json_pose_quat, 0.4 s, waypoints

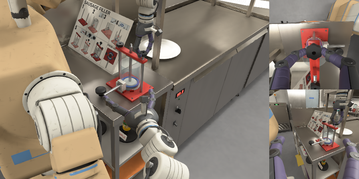R 260 -92 278, 18 98 -7, 98 -18 -3, 126, tips 0 -74 146, 0 74 147. L 477 189 229, 0 0 -100, -96 -29 0, 26, tips 0 21 146, 0 -21 146. Base. Camera -31 -616 778, 40 68 -62, 88 -48 4
{"right": {"position": [0.260, -0.092, 0.278], "rotation": [0.445, -0.570, -0.458, -0.517], "gripper": 0.126, "thumb": [0.000, -0.074, 0.146], "index": [0.000, 0.074, 0.147]}, "left": {"position": [0.477, 0.189, 0.229], "rotation": [0.001, -0.802, 0.597, 0.002], "gripper": 0.026, "thumb": [0.000, 0.021, 0.146], "index": [0.000, -0.021, 0.146]}, "base": [0.000, 0.000, 0.000]}

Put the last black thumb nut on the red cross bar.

{"right": {"rotation": [0.444, -0.570, -0.459, -0.517]}, "left": {"position": [0.477, 0.189, 0.216], "rotation": [-0.002, -0.766, 0.643, 0.000], "gripper": 0.011, "thumb": [0.000, 0.009, 0.141], "index": [0.000, -0.003, 0.139]}}
